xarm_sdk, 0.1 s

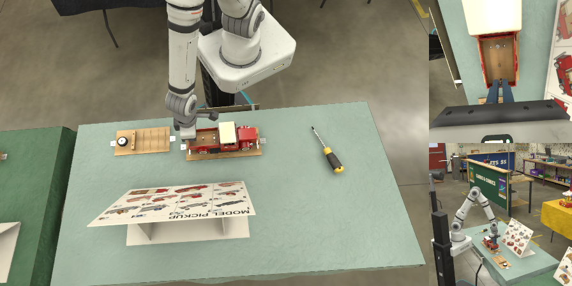R 268 -324 95, 0 -1 -100, 91 -42 0, 8. Base. Camera 658 -393 892, -37 14 -92, 48 88 -6
arm.set_servo_cartesian([267.9, -324.0, 95.2, 179.8, 0.4, 64.9])
arm.set_gripper_position(62)
base.move(0.0, 0.0, 0.0)

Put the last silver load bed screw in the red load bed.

arm.set_servo_cartesian([268.2, -325.1, 92.1, 179.7, 0.4, 65.4])
arm.set_gripper_position(44)
